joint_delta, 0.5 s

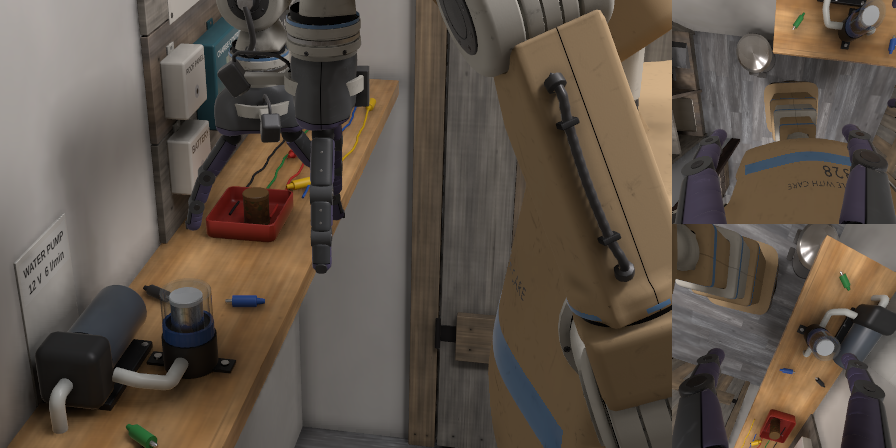R joints 146 9 -111 94 -74 51 161, 357 -123 199, 1 0 -100, 98 21 1, 126, tips 0 -76 146, 0 74 147. L joints 163 -2 -108 86 -76 71 -94, 277 59 285, 0 0 -100, 0 -100 0, 126, tips 0 75 146, 0 -74 147. Torso joints 411. Base. Camera 210 928 707, 6 -89 -44, -100 -6 -1

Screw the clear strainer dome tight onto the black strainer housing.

R514504518516491517496500t500501501i500500500 L500500499499500500500500 B500500500
